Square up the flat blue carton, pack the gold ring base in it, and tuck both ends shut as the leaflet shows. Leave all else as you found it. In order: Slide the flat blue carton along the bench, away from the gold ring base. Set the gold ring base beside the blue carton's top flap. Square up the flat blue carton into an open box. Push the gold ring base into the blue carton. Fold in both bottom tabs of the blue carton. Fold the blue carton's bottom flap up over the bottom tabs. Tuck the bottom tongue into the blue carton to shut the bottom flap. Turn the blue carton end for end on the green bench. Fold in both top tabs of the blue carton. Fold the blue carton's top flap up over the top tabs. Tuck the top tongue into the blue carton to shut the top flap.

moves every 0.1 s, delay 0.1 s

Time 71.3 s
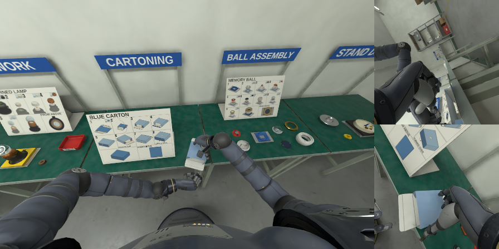C549 R518660338504600495441506581071t515488623i515605624m506543574r490540566l479539559e584626264 L513670310556519581417507556000t521456580i518452624m506457575r490460566l478461560e406608279 E494550

R501500500501499501500 L501500500
R503503501504498503500 L504500503
R506507502507497506500 L506501505
R508509503508496507500 L507501506
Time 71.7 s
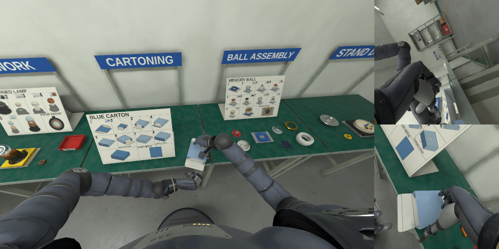C549 R519660338501600499439501579071t515488623i515605624m506543574r490540566l479539559e586625263 L514670310556519581417507556000t521456580i518452624m506457575r490460566l478461560e407608280 E494550

R508510503508496506500 L508501506
R504511502506497504500 L508501507
R500513501 L507501507
R497513500 L506501506
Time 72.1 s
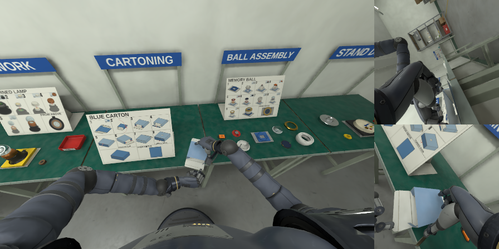C549 R520665340493599509436489576071t515488623i515605624m506543574r490540566l479539559e591624257 L517671313556519581417507556000t521456580i518452624m506457575r490460566l478461560e410609281 E494550

R496511500 L507501506
R496507501 L507501506
R497504501 L507501506
L505500504
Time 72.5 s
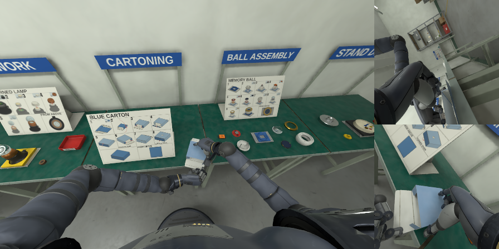C549 R519668340492599509436488576072t515488623i516607623m506543574r490540566l479539559e589625257 L520671316556519581417507556000t521456580i518452624m506457575r490460566l478461560e413609283 E494550

hold
hold
Ri499498501
hold
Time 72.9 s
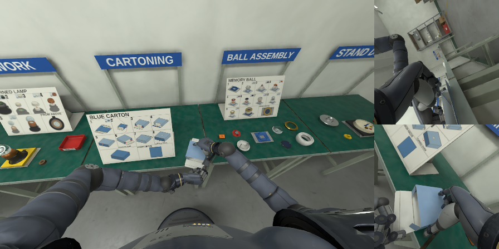C549 R519668340492599509436488576072t515488623i516607623m506543574r490540566l479539559e589625257 L521671317556519581417507556000t521456580i518452624m506457575r490460566l478461560e414609283 E494550

R501502500i498497501
hold
hold
Ri499497501
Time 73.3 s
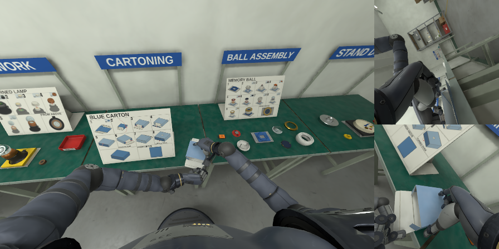C549 R518668340492599509436488576072t515488623i515606623m506543574r490540566l479539559e589625257 L521671317556519581417507556000t521456580i518452624m506457575r490460566l478461560e414609284 E494550

Ri499497501
hold
R501503500
Ri500497501
